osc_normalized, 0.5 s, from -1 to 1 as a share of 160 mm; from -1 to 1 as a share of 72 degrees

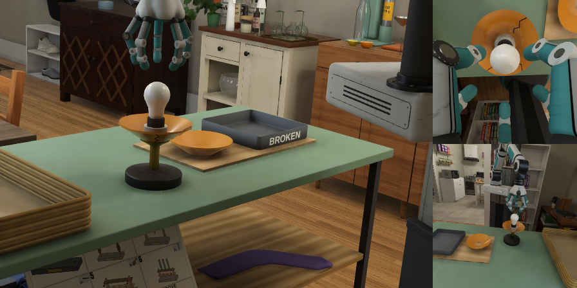R 494 443 280, 0 0 -100, -54 -84 0, 84, tips 0 -50 147, 47 -15 147, 29 40 146, -30 40 146, -47 -15 147. Camera -991 922 554, 88 -37 -28, -37 -93 7

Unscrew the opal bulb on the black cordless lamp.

[-0.006, 0.000, -0.161, 0.002, -0.006, -0.021, 0.03, 0.000, 0.031, 0.000, -0.031, 0.015, -0.003, -0.020, -0.028, 0.002, 0.020, -0.028, 0.002, 0.031, 0.015, -0.003]
